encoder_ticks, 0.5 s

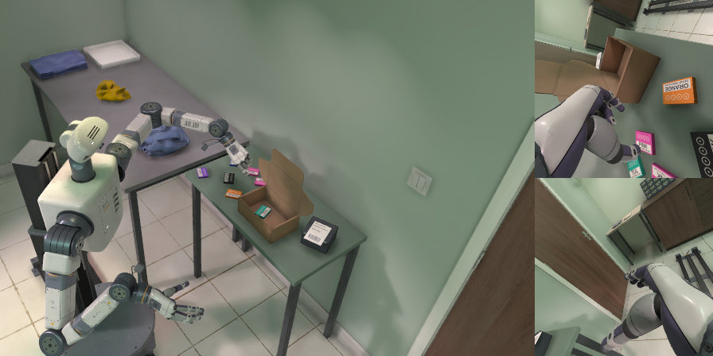R joints -3 29 12 144 17 -65 100, 502 -280 961, 77 58 -28, 60 -80 -2, 96, tips 15 -12 123, 21 106 124, 4 106 125, -13 107 122, -28 104 102. L joints 69 88 -66 100 102 -47 -59, 549 471 912, 43 26 -87, -55 84 -2, 41, tips 15 -9 124, 15 -85 125, 6 -44 75, -10 -40 66, -21 -39 59. Torso joints 573. Base. Camera 746 -1158 2242, -4 77 -64, 99 13 9
2017,2380,2182,3684,2246,1305,3187,96,15,-12,123,21,106,124,4,106,125,-13,107,122,-28,104,102,2835,3045,1293,3187,3203,1515,1377,41,15,-9,124,15,-85,125,6,-44,75,-10,-40,66,-21,-39,59,573,0,0,2048

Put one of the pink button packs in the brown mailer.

2017,2380,2181,3684,2245,1305,3187,96,15,-12,123,21,106,124,4,106,125,-13,107,122,-28,104,102,2822,2981,1284,2914,3497,1360,836,41,15,-9,124,15,-85,125,6,-44,74,-10,-41,66,-21,-39,59,573,0,0,2048
